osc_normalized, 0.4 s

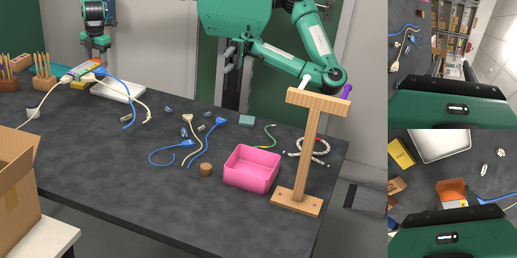R 576 -445 189, 3 0 -100, 30 95 1, 58. L 499 39 234, 98 -21 0, 0 -1 100, 55. Camera 2146 279 1003, -82 -17 -54, -23 97 4

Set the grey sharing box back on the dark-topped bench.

[0.022, -0.500, -0.414, -0.010, -0.003, 0.202, 0.13, 0.000, 0.000, 0.000, 0.000, 0.000, 0.000, 0.00]
